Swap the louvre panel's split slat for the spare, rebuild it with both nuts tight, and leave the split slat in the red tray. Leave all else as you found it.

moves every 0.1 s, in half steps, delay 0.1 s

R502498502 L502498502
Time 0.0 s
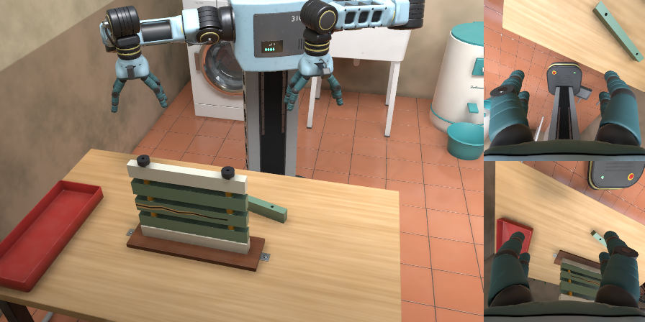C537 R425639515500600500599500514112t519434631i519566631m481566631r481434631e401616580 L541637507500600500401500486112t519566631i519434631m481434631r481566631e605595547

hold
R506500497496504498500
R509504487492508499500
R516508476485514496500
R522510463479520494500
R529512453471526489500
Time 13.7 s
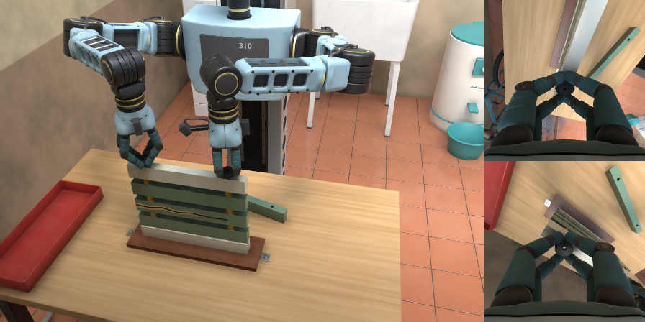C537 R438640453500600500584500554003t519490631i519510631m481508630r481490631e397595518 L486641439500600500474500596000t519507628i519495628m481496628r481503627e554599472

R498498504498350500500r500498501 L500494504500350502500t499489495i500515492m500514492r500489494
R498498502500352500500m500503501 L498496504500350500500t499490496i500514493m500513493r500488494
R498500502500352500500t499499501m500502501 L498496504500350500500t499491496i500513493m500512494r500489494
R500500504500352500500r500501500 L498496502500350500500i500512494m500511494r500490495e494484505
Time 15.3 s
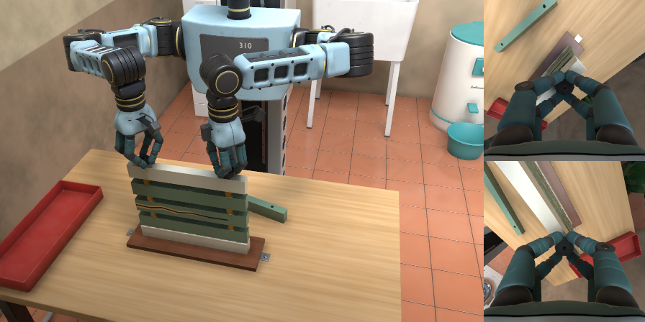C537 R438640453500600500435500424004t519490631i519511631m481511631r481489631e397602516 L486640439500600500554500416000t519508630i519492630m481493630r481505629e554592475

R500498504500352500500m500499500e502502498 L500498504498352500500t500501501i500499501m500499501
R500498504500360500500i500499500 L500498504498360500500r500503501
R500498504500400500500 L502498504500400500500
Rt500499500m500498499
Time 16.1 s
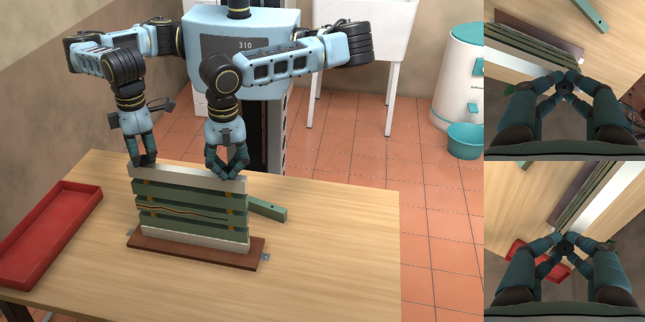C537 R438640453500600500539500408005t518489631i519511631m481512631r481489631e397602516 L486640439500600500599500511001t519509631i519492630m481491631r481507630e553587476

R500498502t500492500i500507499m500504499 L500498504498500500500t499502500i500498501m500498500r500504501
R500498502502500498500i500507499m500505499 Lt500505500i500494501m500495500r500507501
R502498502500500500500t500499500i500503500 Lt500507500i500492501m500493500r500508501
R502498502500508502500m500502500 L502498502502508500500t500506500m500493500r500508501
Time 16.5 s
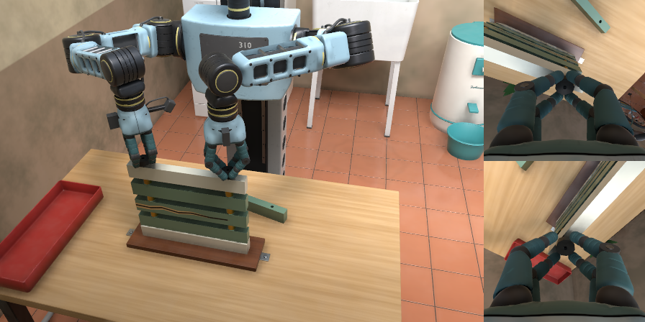C537 R437640453501600500539500408018t518482631i519516631m481515631r481485631e397602516 L486640439500600499599500511004t519511631i519491631m481490631r481509630e553587476

R500498504498550502500i500499501 L502498502502550500500i500495500r500506501
R500500502498596500500 L500500502502596500500i500498500r500503500
R500500502498632500500i500499500 L500500502500632500500r500501500
R500500502500644500500 L500500502500644500500
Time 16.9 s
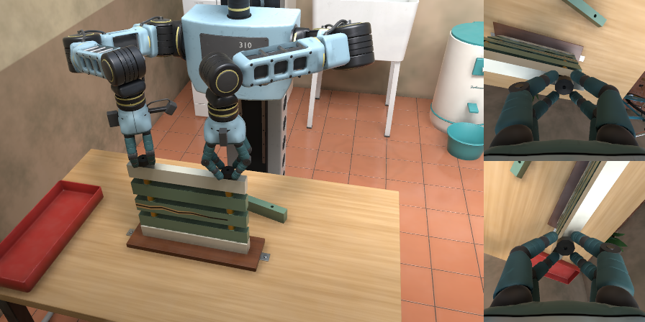C537 R438640453500600500516500401017t518483631i519517631m481516630r481484631e397602516 L486640439500600500599500487017t519516631i519484631m481484631r481517631e553588476

R500498504500648500500 L502500502500648500500
R500498504500650500500e502490502 L502500504500648500500
R500498502500650500500 L500500504500648500500
R500498502498650500500 L500498504500648500500
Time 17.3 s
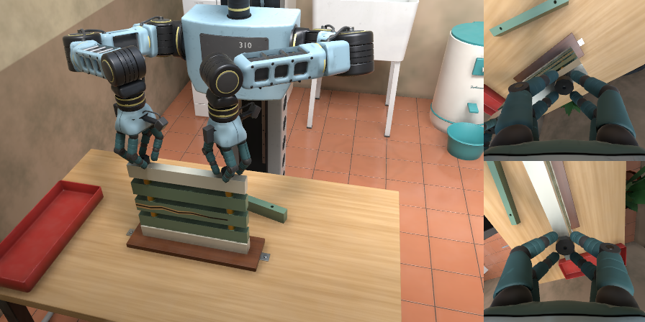C537 R438640453500600500427500432017t518483631i519516631m481516630r481484631e397601516 L486640439500600500545500411017t519516631i519484631m481483631r481517631e554592474

R502498502498648498500 L500500502500650498500
R500500502498648500500 L500498502498650500500e496508496
R500500502500650500500 L500500502498650500500
R500498502500650500500 L500498502500648500500
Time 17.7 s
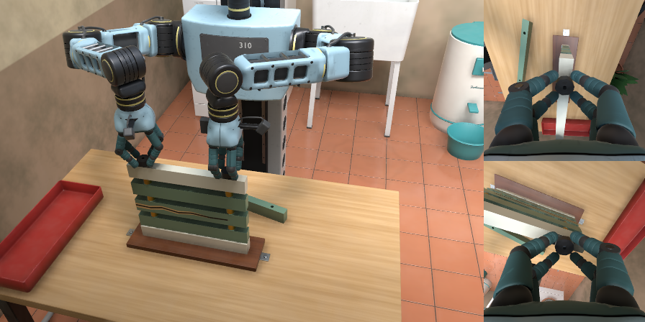C537 R438640453500600499400500502017t518483631i519516631m481516630r481484631e397600517 L486640440500600500469500405017t519516631i519484631m481483631r481517631e554594474

R502498504500650500500e504486502 L502498502500648498500
R502498504500648500500 L502500502500648500500
R500500502500648500500 L502500502500648500500
R500498502498648500500 L500500504500650500500
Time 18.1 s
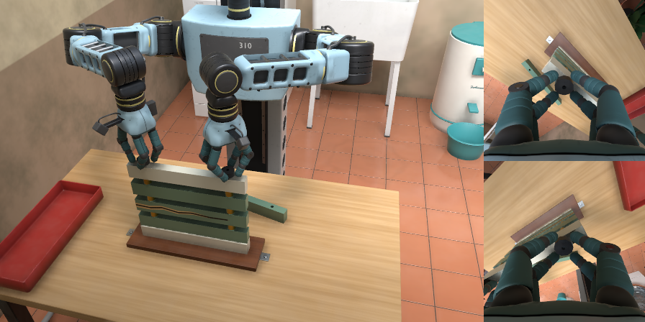C537 R438640453500600500439500579017t518483631i519516631m481516630r481484631e397598517 L486640439500600500407500464017t519516631i519484631m481483631r481517631e554596473

R500500502498650500500 L500498502500650500500
R500498502500650500500 L500500502500650500500
R500498502500650498500 L500498502500648500500
R500498502500650498500 L500500502500648500500
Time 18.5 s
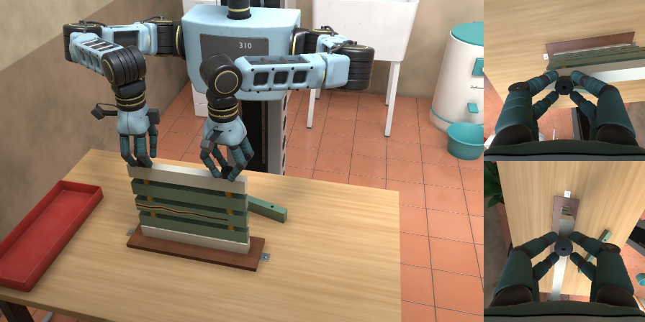C537 R438640453500600500534500594017t518483631i519516631m481516630r481484631e397596518 L486640439500600500419500559017t519516631i519484631m481483631r481517631e554599472

R500500504500648500500 L500500504500648500500e496504498
R500500504500648500500e506484501 L502498504500648500500
R502498502500648500500 L502498502500650500500
R502498502500650500500 L502498502500650500500
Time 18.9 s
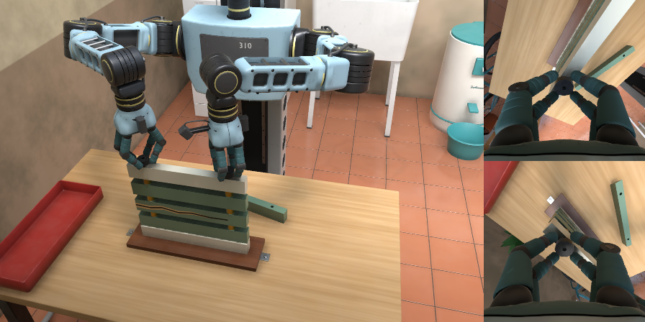C537 R437640453500600500590500544017t518483631i519516631m481516630r481484631e397594518 L486640440500600500483500599017t519516631i519484631m481483631r481517631e554599472

R500498502500650500500 L500500502500650500500
R500498502500642500500 L500500502500640500500
R500500502500600498500 L500500502500600500500
R500498502500552498500
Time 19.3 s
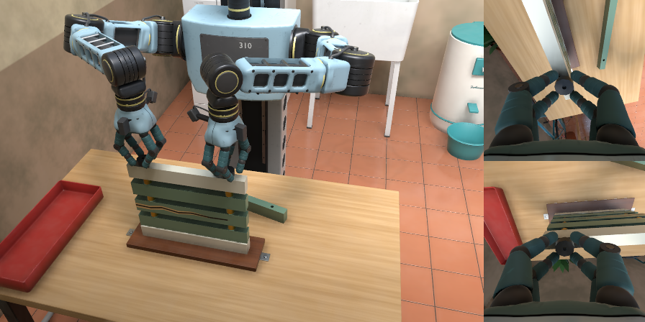C537 R438640453499600500591500458017t518483631i519516631m481516630r481484631e398592519 L486640439500600500565500576017t519516631i519484631m481483631r481517631e554601472

hold
hold
hold
R500500504t500505500i500495500m500496501r500505500 Lt500496500i500505500m500504500r500495500
R500502504500500502500
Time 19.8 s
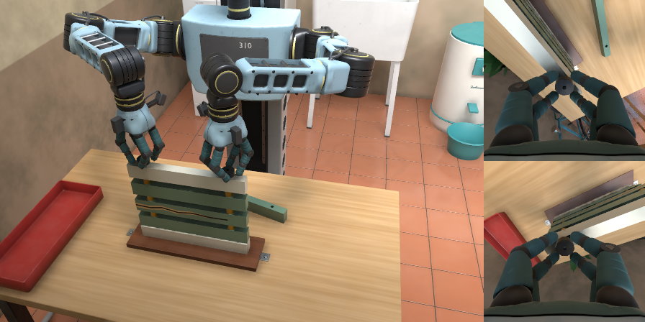C537 R438640453500600500579500439017t518483631i519516631m481516630r481484631e398591519 L486640439500600500581500559017t519516631i519484631m481483631r481517631e554601472

Rt500505500r500505500 Lt500496500i500505500m500504500r500495500
R500500502500492502500t500502499m500498499r500503499 L500498504500492500500i500501500m500502500r500499500
R500500502500450500500t500505498i500494497m500493497r500507497 L500498502500452500500t500497499i500506498m500505498r500495498
R500500502500404500500t500501500i500499500m500497500r500501500 L500498502500404500500t500494498i500510496m500509497r500491496
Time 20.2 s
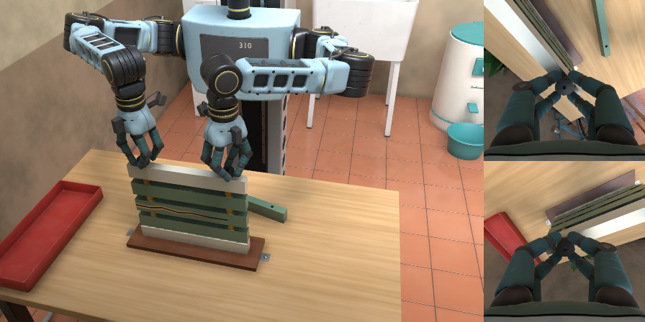C537 R438640453499600500579500439007t518489631i519512631m481513631r481488631e398591519 L486640439500600500580500560008t519513631i519488631m481487631r481512631e554601472

R500498504500368500500i500499500 L500498502500368500500m500510496r500490496
R502498504500356500500t501500500i500498500m500498500r500502500 L500498504500356500500t500494498i500509496m500509497r500491496e498488502
R502498504500352500500t500505498i500491497m500493497r500508497 L500498504498352500500t500494498i500508497m500508497r500491497
R500498504500350500500t500506498i500489496m500491496r500510496 L500498504498352500500i500509496m500508497r500490496
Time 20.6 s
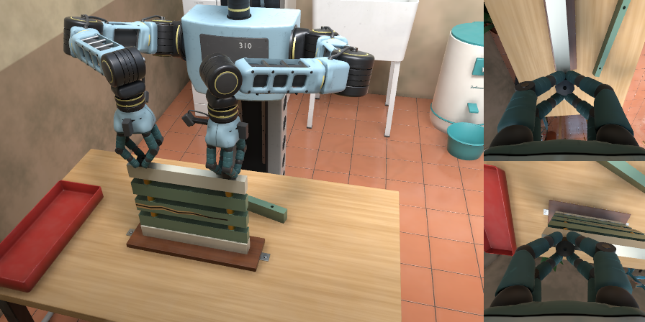C537 R437640453500600500600500501004t519490631i519511631m481510631r481490631e398593518 L486640439500600500527500596000t519509630i519494629m481492629r481508629e553601472

R501498506500350500500t500504498i500493497m500494497r500507497 L500496504500350500500
R500498504500350500500t500501500i500497499m500496499r500504499 L500496504500350500500
R500498504500350502500i500498499m500498499r500503499e504506496 L500498504500350500500i500507497m500507497r500493497
R500498504500350502500t500499500i500499500m500499500r500502499 L500498504498352500500t500497499i500506498m500505498r500494498
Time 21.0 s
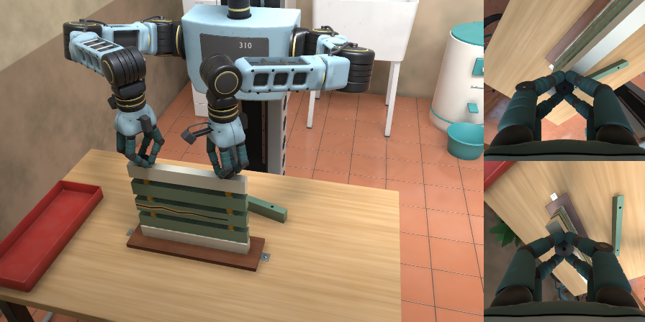C537 R438640453500600500553500585000t519492630i519507630m481508630r481491631e397596517 L486640439500600500434500575000t519508630i519494629m481492629r481507629e554599472

R500498504500350500500i500499500r500502499 L500498504498352500500t500498499i500504498m500504498r500496498
R500498504500350500500t499499500i500501500m500500499r500501499 L500498502498350500500t500499500i500504499m500503499r500496499e496486504
R500498504500350500500m500501500 L500498502500350500500i500503499m500502499r500497499
R500498504500350500500 L500498502500350500500t499500500i500502499m500502500r500498500
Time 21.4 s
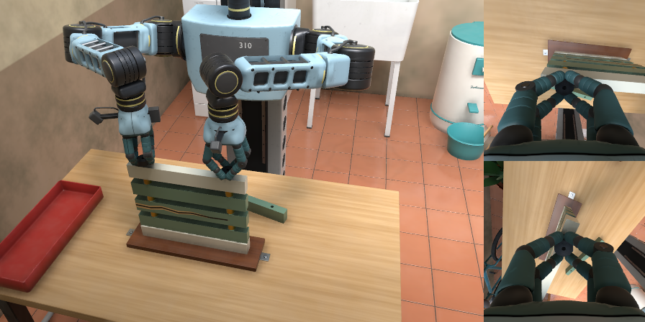C537 R438640453500600500479500598000t519492630i519508630m481508630r481490631e397597517 L486640439500600500400500507000t519508630i519493630m481492629r481507630e554597473

R500498504500350500500i500499500m500499500 L500498502500352500500m500501500r500499500
R500498504500352500500t500501499i500497499m500497499r500504498 L500498502498352500500i500501500r500499500
R500498504500352502500t500502500i500496499m500496499r500505499 L500498504498350500500t500501500m500501500r500501500
R502498504500350502500m500497499 L500498504498350500500i500500501m500499500
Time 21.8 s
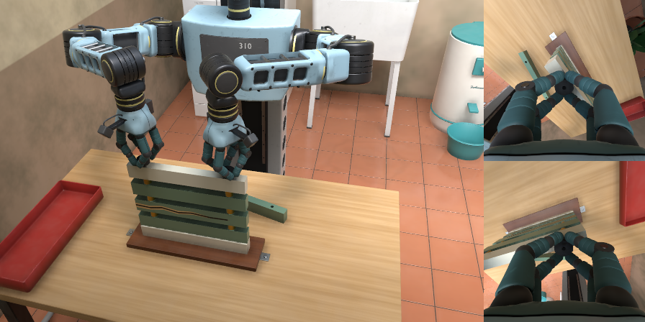C537 R437640453500600499411500545001t519491630i519508630m481508630r481490631e397599517 L486640439500600500431500427000t519508630i519493630m481491630r481507630e554595474

R502498504502350502500m500497498r500505498e504502496 L500498504500350500500e494484505
R500498504502350500500m500498499r500504498 L500498502500352500500r500501500
R500498504502350500500t499500500i500498499m500499500r500502499 L500498502500352500500i500500499m500501500
R500498504500350500500i500499499r500501500 L500498502500350500500t500499500i500501499r500499500
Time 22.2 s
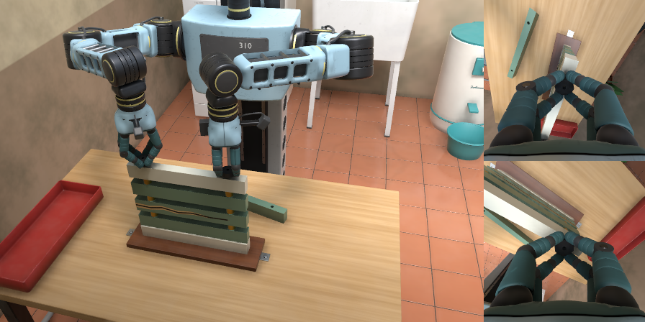C537 R438640453499600500414499449000t519492630i519508631m481508630r481492630e397600516 L486640439500600500524500403001t519509630i519493631m481490630r481508630e554592475

R500498504500350500500t499499500m500500501 L500498502498350500500m500502500
R500498504500350500500i500499500r500501500 L500498504498350500500t500498500i500503499m500503499r500497499
R500498504502352500500r500500499 L500498504498352500500i500502499e495482509
R500498504502360502500i500499500m500500499 L500498502500360502500t500499500i500501499m500502499r500499499
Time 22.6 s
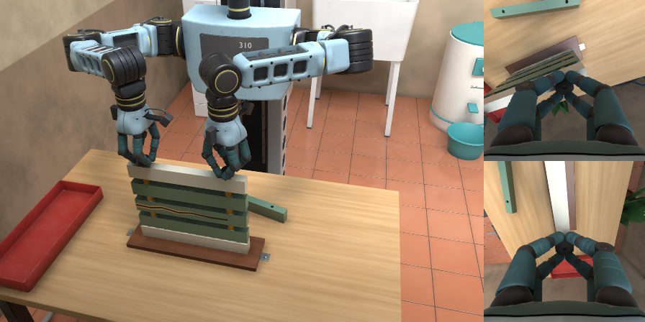C537 R438640453500600499475499403001t519492630i519509631m481508631r481492631e397602516 L486640439501600500585499448000t519509630i519492630m481491630r481508630e553590475

R500500504502400500500t500499501r500499500 L500498502500400502500m500501500
R500500504500446500500 Li500499500r500500499
L500498502500482500500t499500500r500500501
Rt500499500 Lm500499500
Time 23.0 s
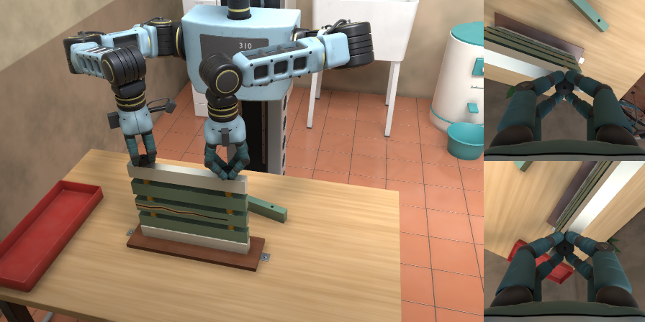C537 R438640453500600500538500408002t519492631i519510631m481509630r481491630e397603516 L486640439500600500600500510000t519509631i519492630m481491630r481508630e553588476

Ri500499499
Rm500500501
Rt500498500i500501499m500502500r500498500 L500498504498500500500t500502500i500497500m500498500r500502499
R500498504502500498500t500495500i500504500m500505500r500495500 Lt500505501i500494501m500495501r500505500
R500498504500500498500t500493501i500506501m500507501r500493501 Lt500507500i500492501m500493501r500507500
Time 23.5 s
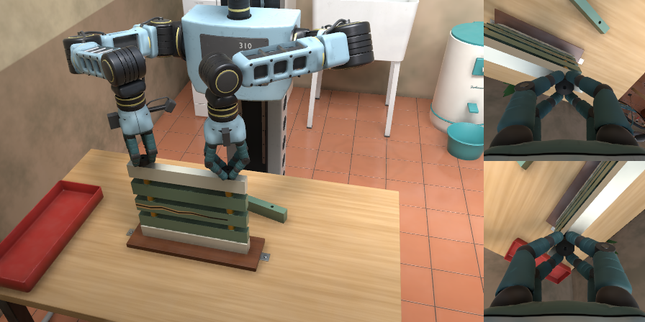C537 R438640453500600500540500408003t519491631i519510631m481509631r481491630e397603516 L486640439500600500599500511001t518509631i519492630m481491630r481509631e553588476

R500498504500508500500i500506501 L502498502500508500500i500493501r500507501
R502498502498550502500i500505500m500506501 L502498502502550500500r500507500
R502498502498596502500i500502500r500498500 L502500502502596500500r500505500
R502500502498632500500m500501500e502490500 L502500502500630500500r500502500
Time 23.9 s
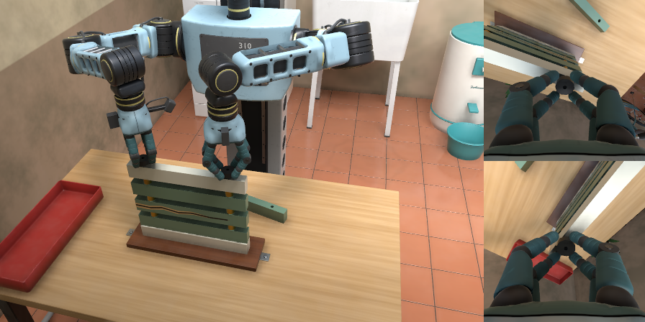C537 R437640453500600500532500405015t519484631i519516631m481516631r481485631e397603516 L486639440500600500600500503016t518516631i519484631m481484631r481515631e553588476

R500500502500646500500 L500500502500644500500r500499500
R500500502500650500500 L500500504500648500500
R500498502500650500500 L500500504500650500500
R500498502498648500500 L500500502500650500500
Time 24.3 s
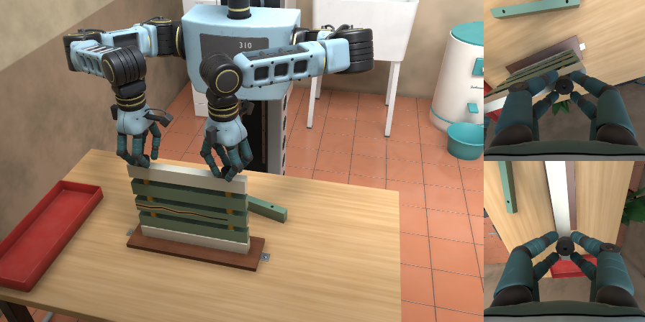C537 R438640453499600500444500417016t519484632i519517631m481517631r481484631e397601516 L486640440500600500563500423017t518516631i519483631m481484631r481517631e554592475

R500498504498648500500 L500498502500648500500
R500500504498648500500 L500500502500648500500
R500500502498650500500e502490502 L500498504500648500500
R500500502498650500500 L502500502498648500500
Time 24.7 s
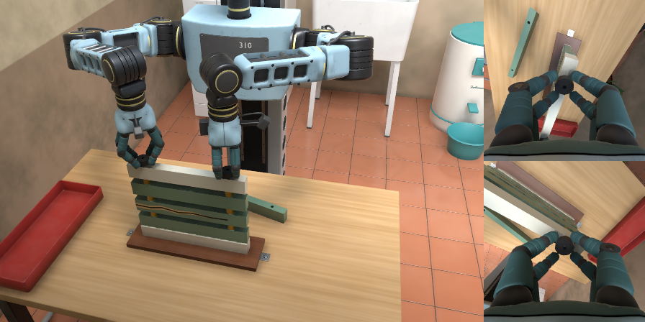C537 R438640453499600500400499491016t519484632i519517631m481517631r481484631e397600516 L486640440500600500480500402017t518516631i519483631m481484631r481516631e554595474

R500498502498650500500 L502498502498648500500e498506498
R500498504498650500500 L502500502500650500500
R500498504500650498500 L500498502500650498500
R500498502498650498500 L500500502500650500500
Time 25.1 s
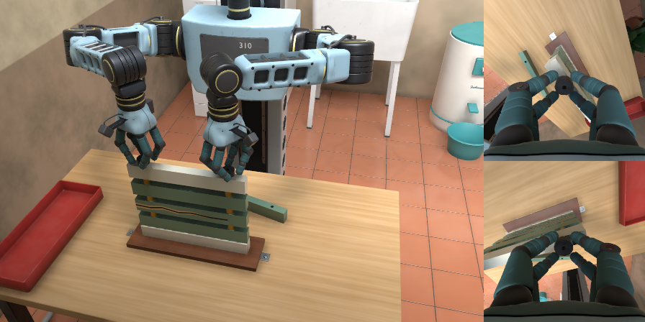C537 R438640453499600500423500564016t519484632i519517631m481517631r481484631e397599517 L486640439500600500417500444017t518516631i519483631m481484631r481516631e554595473

R500498502498650500500e504486502 L500498502500648500500
R500498502500648500500 L500498504500648500500
R502498502500648500500 L502500504500648500500
R502498502500648500500 L502500504500648500500
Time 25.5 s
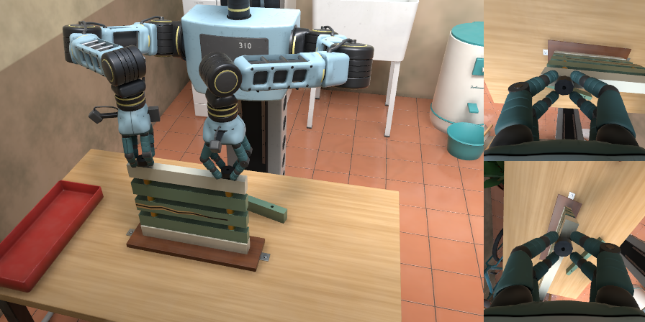C537 R437640453499600499501501600016t519484632i519517631m481517631r481484631e397597518 L486639439500600500404500529017t518516631i519483631m481484631r481516631e554598473

R502500502500650500500 L502500502500648500500
R500500502500650500500 L500498502500650500500
R500500502498650500500 L500498502500650500500
R500498502498650500500e504484504 L500498502500650500500e496504498
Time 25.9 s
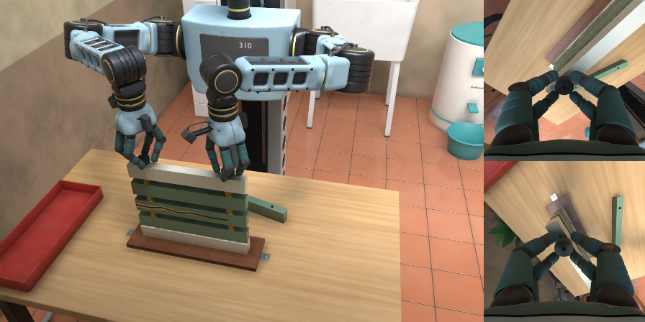C537 R438640453499600500578501562016t519484632i519517631m481517631r481484631e398595518 L486640440500600500462500592017t518516631i519483631m481484631r481516631e554600472

R500498504498650500500 L500500502500648500500
R500498504498648498500 L500500502500648500500
R500498504500640498500 L500500502500640500500
R500500502500600498500 L500498502500600500500
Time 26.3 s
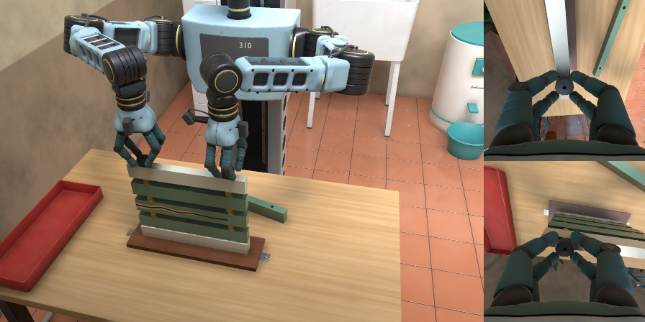C537 R438640453499600500598501478016t519484632i519517631m481517631r481484631e398592519 L486640439500600500548500588017t518516631i519483631m481484631r481516631e554601472

R500498502500554500500
L502498502500518498500
hold
R500500502
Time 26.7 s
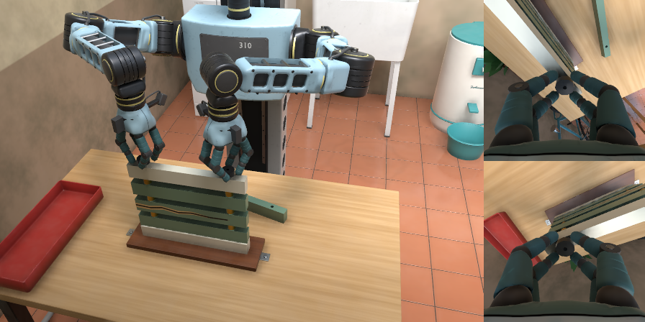C537 R438640453499600500578500438016t519484632i519517631m481517631r481484631e398591519 L486639439500600500581500559017t518516631i519483631m481484631r481516631e553601472

hold
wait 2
Rt500505500i500495500m500495500r500505500 L500500504500500502500t500496500i500505500m500506500r500495500
L500502504
R500498502500500498500i500495500m500495500r500505500 Li500505500
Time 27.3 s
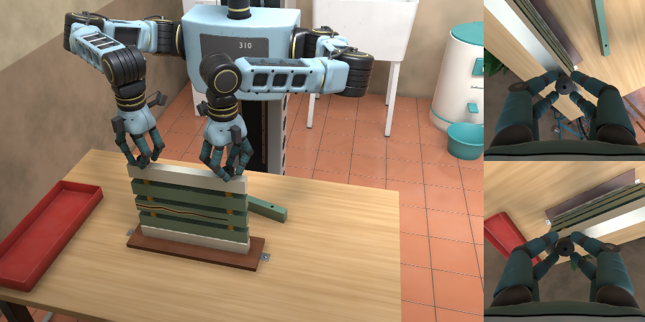C537 R438640453499600500579500438015t519485632i519516631m481516631r481484631e398591519 L486639439500600500581500559016t518516631i519484631m481484631r481516631e553601472

R500498502500492498500t500504499i500496499m500496499r500504499 L502500502500492500500t500501500i500502499m500502499r500499499
R500500502500450500500t500506498i500492497m500491497r500508497 L500500502500450500500t500498499i500506497m500506497r500495498
R500500502500402500500t500500499i500498500m500498500r500502500 L500498502500404500500t500496498i500507497m500509496r500493497
R502498504500368500500t500499500 L500498502500368500500t500496499m500507497r500494498
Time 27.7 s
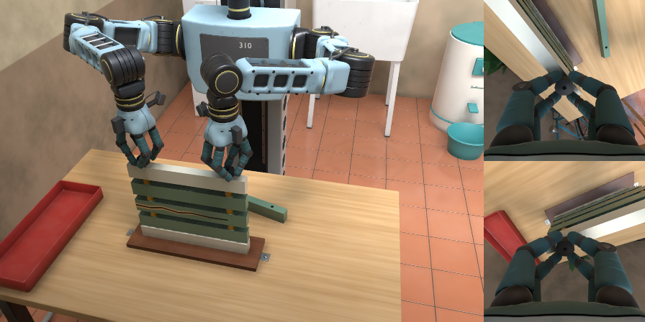C537 R438640453500600500583500445004t519491631i519511631m481511631r481489631e398592519 L486640439500600500576500565008t518513631i519489630m481488631r481511630e554601472

R500498504500354500500t500497501 L500498504500356500500t500496499i500505498m500506498r500495498e496486502
R500498504500352500500 L500496504500352500500i500505498m500506498r500495498
R500498504500350500500t499498500 L500496504500350502500t500496499i500506498m500507498r500493498
R500498504500350500500t499500500m500502500 L500496504500350502500t500496498i500507497m500509496r500492497
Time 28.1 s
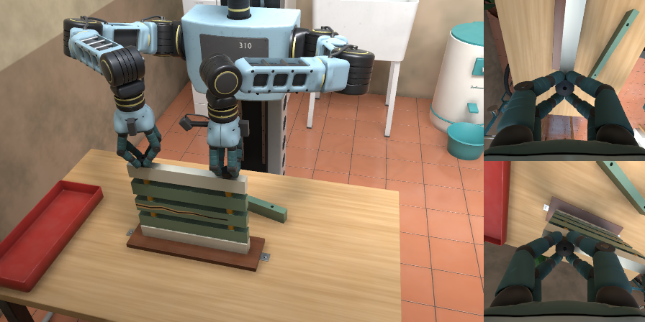C537 R438640453500600500597500522005t519490631i519511631m481509631r481490631e398594518 L486640439500600500505500600001t518510630i519493629m481492629r481508629e554600472

R500498504500350500500m500502501e502506498 L500498504500350500500t500495498i500509497m500510496r500491496
R500500504500350500500 L500498504500352500500t500495498i500509496r500490496
R500500504498350500500 L500496504500352500500r500491496
R500500504498350500500 L500496504500352500500
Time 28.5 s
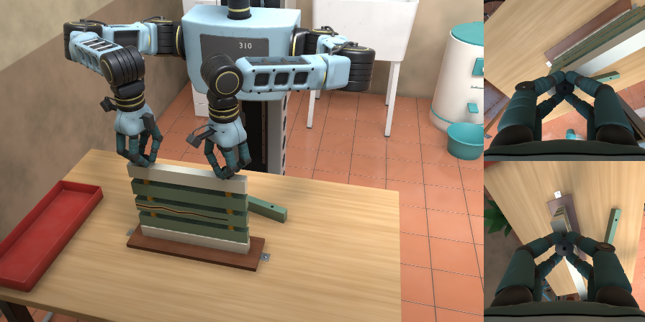C537 R438640453500600500544500590005t518489631i519511631m481510631r481489631e398596518 L486640439500600500426499567000t519509629i519494629m481493630r481507629e554598473

R500498504498350500500t500501500m500502500 L500498504500350500500t500495498r500491496
R500498504500350500500 L498498502500350500500
R500498504500350500500 L498496502500350500500e494484505
R500498504500350500500m500501500 L500496502500350500500
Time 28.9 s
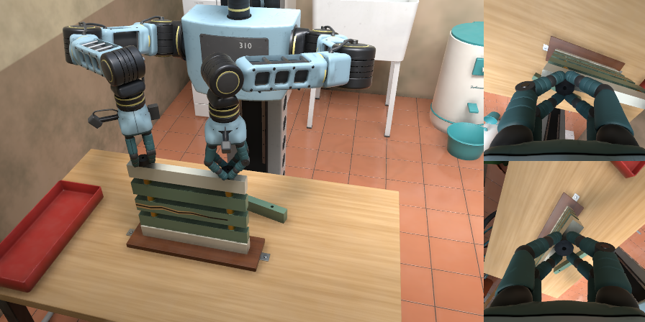C537 R438640453500600500457500591005t518489631i519511631m481511631r481489631e397598517 L486640440499600500401499485000t519508629i519494629m481493630r481507629e554597473

R500498504500350500500 L500496502500350500500
R500500504500350500500m500499500 L500498502500352500500t500496499i500507497r500492497
R500500504500350500500 L500496502500352500500t500497499m500509496r500493497
R502498504500350500500r500501499 L500496502500350500500m500508496
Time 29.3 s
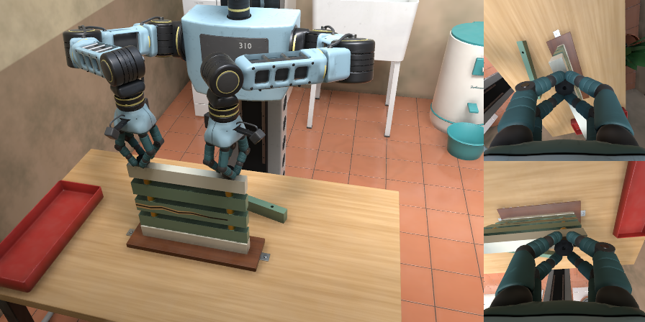C537 R437640453500600500403500524005t519490631i519511631m481512631r481489631e397600516 L486640440499600500449500414000t519508629i519494629m481493630r481507629e554595474

R500498504500350500500m500499500 L500498502502350500500i500505497m500506497r500494497
R500498504500350500500e502502498 L500498502502350500500t499498500i500504498m500505498r500495498
R500498504500350500500m500498500 L500498502500352500500t499499500i500504499r500496499
R500498504500350500500t500499500m500498499 L500496502500352500500i500503499m500504499e493480507
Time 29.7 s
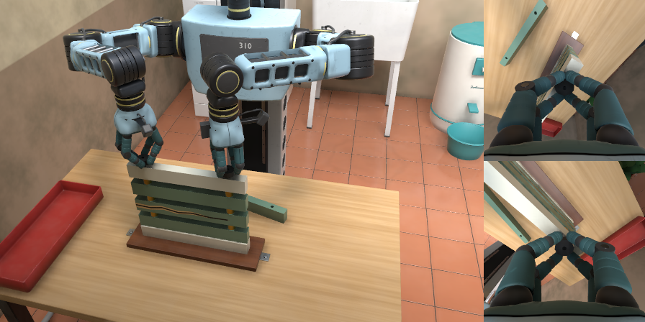C537 R438639453500600500420500439004t519490631i519511631m481512632r481489631e397601516 L486640440499600500535501406000t519508629i519493629m481493630r481507630e554593474

R500500504500350500500 L500498502500350500500i500502499m500503499r500497499
R498500504500350500500m500498499 L500498502502350500500t500499500i500502499r500498499
R500498504500358500500i500498499m500498499 L502498502500358500500t500500501i500501500m500503499r500499499
R500498502500400500500 L502498502500400500500m500502499
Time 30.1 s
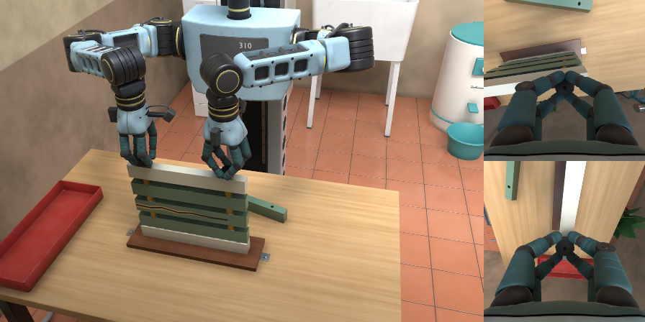C537 R438639453500600500497500400007t519489631i519513632m481511631r481489631e397602516 L486640439500600500595500468000t519509630i519493630m481492630r481508630e554589476

R500498502500448500500 L500498504500448500500i500499500m500500499r500500499
Ri500497499 Lr500501500
R502498504500496500500 Li500499500m500499500
Ri500497499m500501501
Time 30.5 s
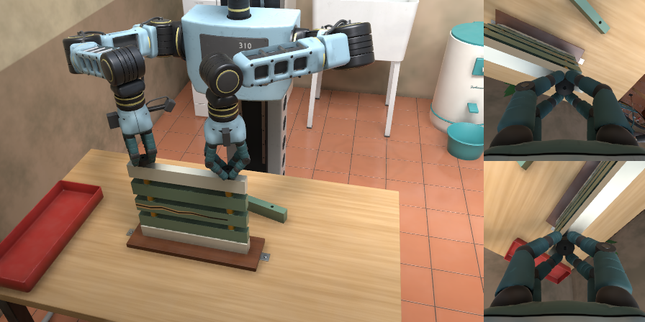C537 R437639453500600500540500408006t519489631i519512631m481509630r481490631e397603516 L486640439500600500599500511000t519509631i519492630m481492630r481508630e553588476

Rt499501500 Lt500501500
hold
Rm500502501
Rt500494500i500504499m500508500r500494501 Li500498501r500501501
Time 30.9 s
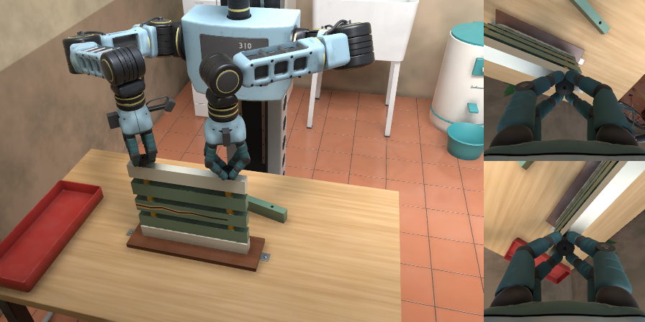C537 R438639453500600500541500409006t518489631i519511631m481509631r481490631e397603516 L486640439500600500599500511001t519509631i519492630m481491630r481509630e553588476

R500498502502500498500t500493500i500505499m500510500 L502498502498500500500t500503500i500496501m500496501r500504501
Rt500493499i500506499m500510500 Lt500506500i500493501m500493501r500506501
R500498502500500500500t500498500i500504500r500497500 Lt500506500i500492501m500493501r500507501
R502498502498526502500i500502501m500501500 L500498502500526500500i500493500m500494500r500507500
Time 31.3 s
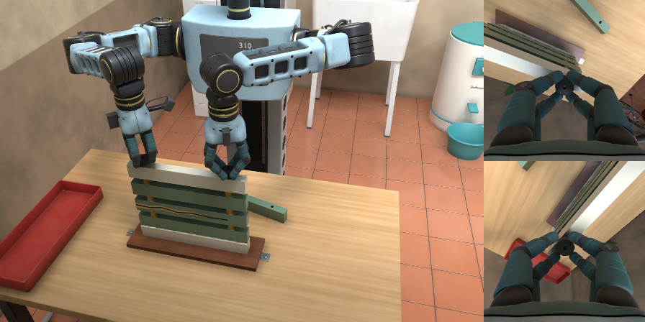C537 R438639453501600500540500409015t518483631i519515630m481517631r481485631e397603516 L486639439500600500599500511006t519512631i519490631m481489631r481511631e554588476

R500500502498574502500m500498500 L500500502502572500500i500496500m500497500r500504500
R500500502500616500500m500497500 L500500502502616500500m500499500
R500500502500640500500 L500500502500640500500r500499500
R500500502500648500500e502488502 L502500504498646500500r500499500
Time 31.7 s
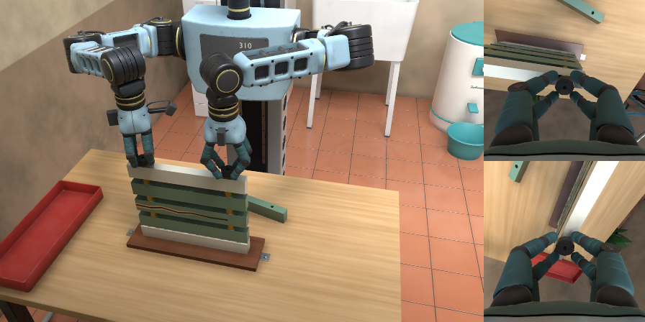C537 R438639453500600500507500400017t518483631i519517631m481518631r481484631e397602516 L486639439500600500597501478016t519516631i519483631m481484631r481517631e554589476

R502500504500650500500 L502500504498648500500
R500498504500650500500 L502500504500648500500i500501500
R500498504500650500500 L500498502500650500500e496510496
R500498502500650500500 L500500502500650500500
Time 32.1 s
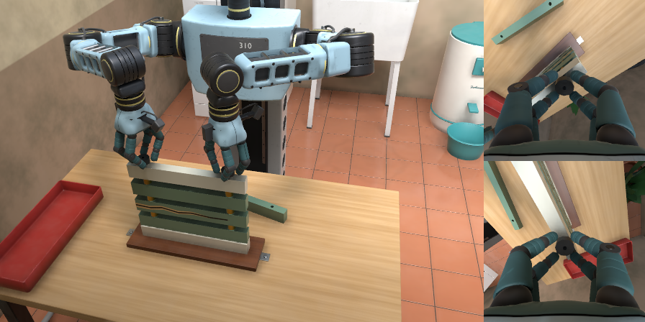C537 R438639453500600500428500431017t518483631i519517631m481517631r481484631e397601516 L486639440499600500545500411017t519516631i519483631m481484631r481516631e554592475

R500500502498650500500 L500498502498650500500
R500500502498650500500 L500498502498648500500
R500498502500650500500 L500498502498648500500
R500498502500648500500 L500500502500648500500
